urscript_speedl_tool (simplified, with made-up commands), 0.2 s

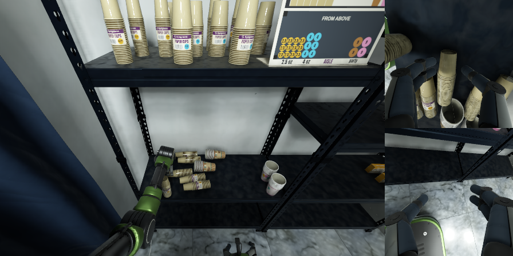R 218 842 190, 32 74 59, 94 -32 -10, 81, tips 0 -50 145, 12 48 147, -12 48 147. L -144 806 585, 0 100 -4, -11 4 99, 48, tips 0 33 145, 12 -32 146, -12 -32 146. Base. Head 0 38. Camera 1437, 0 62 79, 100 0 0

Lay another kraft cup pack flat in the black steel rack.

right: speedl(in_tool([0.000, 0.000, 0.000, 0.00, 0.00, 0.00]), a=5)
right: rq_move(91)
right: set_thumb([0.000, 0.000, 0.000])
right: set_index([0.000, 0.000, 0.000])
right: set_middle([0.000, 0.000, 0.000])
left: speedl(in_tool([0.000, 0.001, 0.072, 0.00, 0.00, 0.00]), a=5)
left: rq_move(157)
left: set_thumb([0.000, 0.000, 0.000])
left: set_index([0.000, 0.000, 0.000])
left: set_middle([0.000, 0.000, 0.000])
set_base([0.000, 0.000, 0.00])
set_head([0.00, 0.00])
